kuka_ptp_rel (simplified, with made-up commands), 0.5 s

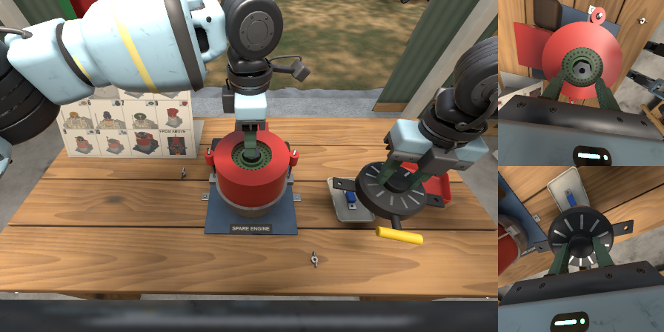R joints 125 63 -95 123 -84 91 -107, 413 -282 204, 0 0 -100, -22 -98 0, 43. L joints 121 11 -86 87 96 -95 -12, 493 -1 233, -1 0 -100, -100 -3 1, 57. Torso joints 422. Base. Head 0 52. Camera 181 -1 543, 62 0 -79, 0 -100 0

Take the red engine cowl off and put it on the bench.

R: PTP_REL {A1 -8.55, A2 18.36, A3 -2.94, A4 0.84, A5 -9.75, A6 -6.37, A7 -12.66}
R: GRIP(27.4)
L: PTP_REL {A1 -0.60, A2 -0.41, A3 -0.20, A4 0.43, A5 -0.74, A6 0.77, A7 -1.20}
